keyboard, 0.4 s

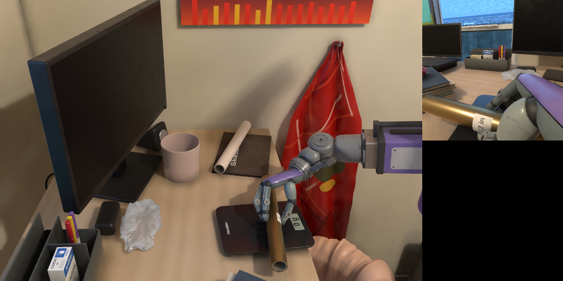R 150 644 730, -17 70 -69, -97 -26 -2, 29, tips 15 23 122, 21 67 123, 4 67 123, -12 62 119, -27 63 108. Camera 699, 0 51 86, 100 0 0

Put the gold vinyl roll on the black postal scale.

> d1 f11 x15
